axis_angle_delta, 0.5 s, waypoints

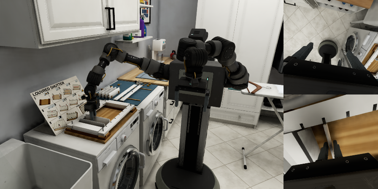R 452 -594 57, 0 0 -100, -100 -3 0, 17. L 605 60 336, 0 0 -100, 0 -100 0, 110. Base. Camera 1396 180 692, -85 -38 -37, -41 91 0

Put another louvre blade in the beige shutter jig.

right position: -0.3 -0.1 3.1; rotation: -0.90 -0.43 -0.03 0.4; gripper: 2.0
left position: 0.0 0.0 0.0; rotation: 0.88 -0.47 0.02 0.1
base: 0.0 0.0 0.0
